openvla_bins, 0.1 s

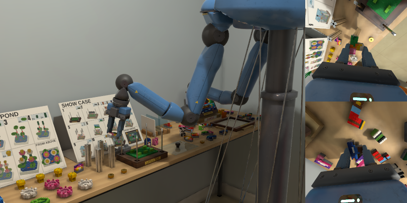R 257 128 2096, 1 98 21, 27 20 -94, 39. L -167 135 1435, -21 96 17, 89 26 -38, 39. Base. Camera 603, 0 -98 -21

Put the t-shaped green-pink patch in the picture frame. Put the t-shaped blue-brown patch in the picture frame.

128 127 128 128 128 128 84 141 121 145 125 150 137 84 128 128 128
